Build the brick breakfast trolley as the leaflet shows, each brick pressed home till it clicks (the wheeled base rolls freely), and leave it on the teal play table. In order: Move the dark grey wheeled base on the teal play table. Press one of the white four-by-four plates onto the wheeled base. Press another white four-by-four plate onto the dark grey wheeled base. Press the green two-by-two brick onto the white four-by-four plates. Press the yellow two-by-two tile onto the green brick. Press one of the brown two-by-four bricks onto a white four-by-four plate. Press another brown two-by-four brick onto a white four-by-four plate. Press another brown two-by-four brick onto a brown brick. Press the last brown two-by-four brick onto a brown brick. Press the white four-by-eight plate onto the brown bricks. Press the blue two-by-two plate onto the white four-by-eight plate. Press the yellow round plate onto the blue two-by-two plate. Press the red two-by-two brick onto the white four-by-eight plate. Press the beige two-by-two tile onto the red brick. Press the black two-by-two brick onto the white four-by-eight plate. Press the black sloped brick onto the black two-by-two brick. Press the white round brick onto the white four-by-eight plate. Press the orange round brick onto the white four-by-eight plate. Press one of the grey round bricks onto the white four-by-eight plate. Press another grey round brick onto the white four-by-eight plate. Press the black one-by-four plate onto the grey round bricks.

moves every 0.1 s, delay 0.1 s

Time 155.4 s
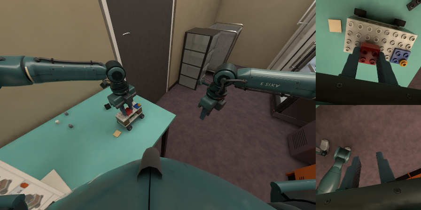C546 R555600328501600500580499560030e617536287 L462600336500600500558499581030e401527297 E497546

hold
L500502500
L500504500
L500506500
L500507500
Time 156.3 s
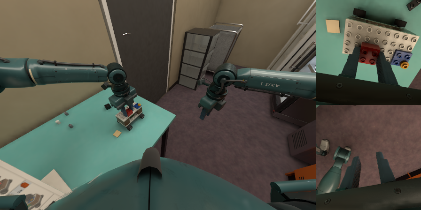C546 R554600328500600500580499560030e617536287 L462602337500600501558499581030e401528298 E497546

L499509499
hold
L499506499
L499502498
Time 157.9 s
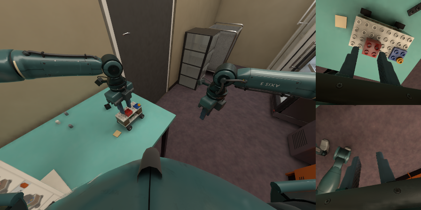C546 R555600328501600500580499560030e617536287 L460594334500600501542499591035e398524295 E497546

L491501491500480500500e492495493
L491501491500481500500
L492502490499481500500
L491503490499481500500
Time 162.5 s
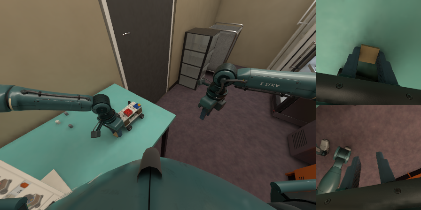C546 R554600328501600500580499560030e617536287 L446625320500600500411500545031e388534288 E497546

L500481500
L500468500
L500460500e496478492
L500456501e497478492
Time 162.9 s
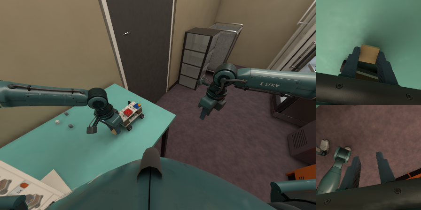C546 R555600328501600500580499560030e617536287 L446613320500600500411500545031e386528285 E497546

L501456502e497480492
L508464509500503501500
L517474517500506501500
L524482525500508500500
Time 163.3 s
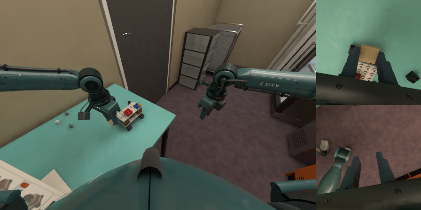C546 R555600328501600500580499560030e617536287 L450597323500600500413500549031e389522286 E497546

L527487530500508500500
L525493528500507500500
L521497523500506500500
L513503514
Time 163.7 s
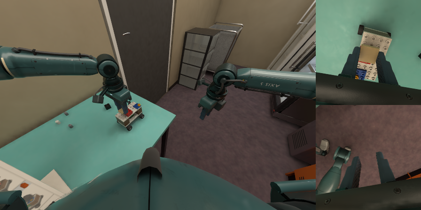C546 R554600328501600500580499560030e617536287 L459594334499600499418500557031e397521293 E497546

L506509506
L502508502
hold
hold
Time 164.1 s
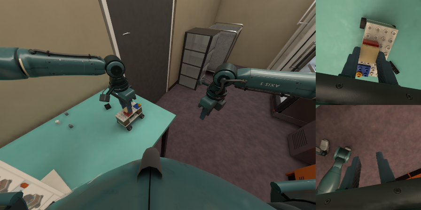C546 R554600328501600500580499560030e617536287 L462596336500600500419500558031e402523296 E497546

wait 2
L499503500
L499505501
L499505501
hold
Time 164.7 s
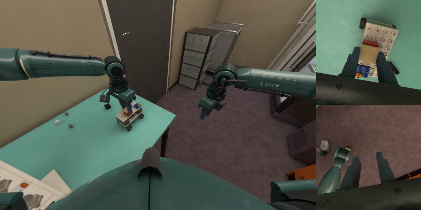C546 R555600328501600500580499560030e617536287 L462597337500600500419500558031e401523297 E497546

hold
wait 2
L500501500
L500503500
L500506500e502499501
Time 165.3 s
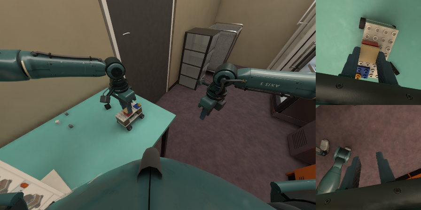C546 R555600328501600500580499560030e617536287 L461598337500600500419500558031e401524297 E497546

L500507500
L500509500
L499511499
L499509499
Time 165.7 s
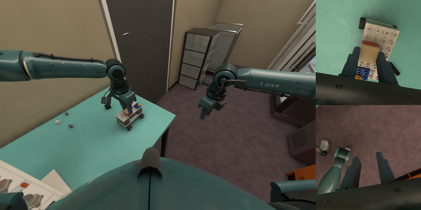C546 R554600328501600500580499560030e617536287 L462599337500600500419500558031e402524297 E497546

hold
L499509499
hold
hold
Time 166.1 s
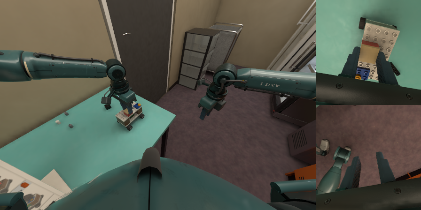C546 R554600328501600500580499560030e617536287 L462599337500600500419500558031e402524297 E497546

hold
L499505498
L499501498499500500510
L499500499499500500505
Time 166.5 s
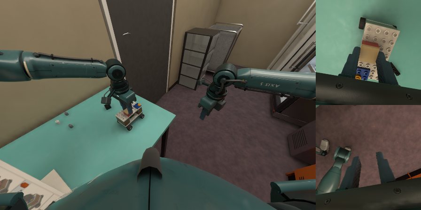C546 R554600328501600500580499560030e617536287 L462599337500600500419500558031e402524297 E497546

hold
hold
hold
hold
L500492500
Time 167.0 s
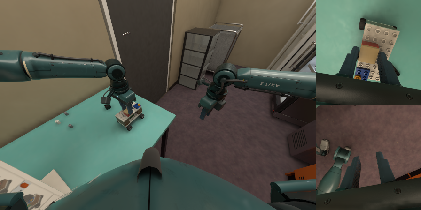C546 R554600328501600500580499560030e617536287 L461599337500600499419500558036e402524297 E497546

L499484501500499500500
L496476503501493500500
L491472507500486500511
L484473511500483500500
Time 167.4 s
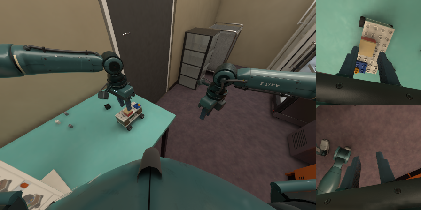C546 R554600328501600500580499560030e617536287 L460591338500600500415500552037e401521296 E497546

L478479516500482501500e494489492
L474486518500482500500
L472491520500482500500
L471495521500482500500
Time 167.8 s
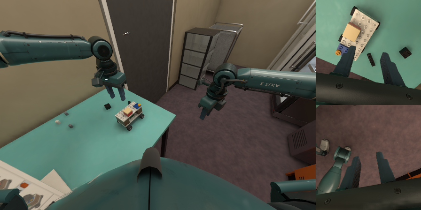C546 R554600328501600500580499560030e617536287 L449583345500600500403500525047e397517292 E497546

L470497521500483501500
L471500521500483501500
L471503520500482500500
L471508520500482500500e500504501
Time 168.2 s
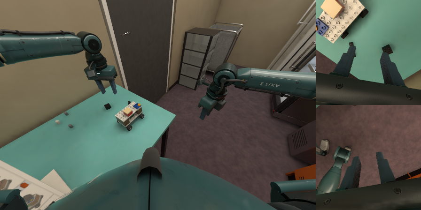C546 R554600328501600500580499560030e617536287 L437583354500600499400500499047e396519292 E497546

L472511519501483500500
L475516518501483501500
L478522516500482501500
L482527513500482500500
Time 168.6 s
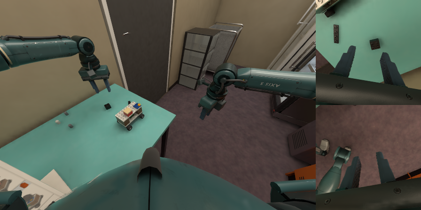C546 R555600328501600500580499560030e617536287 L427588361500600500403500477047e397521293 E497546

L485530510500482500500
L488533508501483500500
L492534506501483500500e504513505
L495533503500484500500
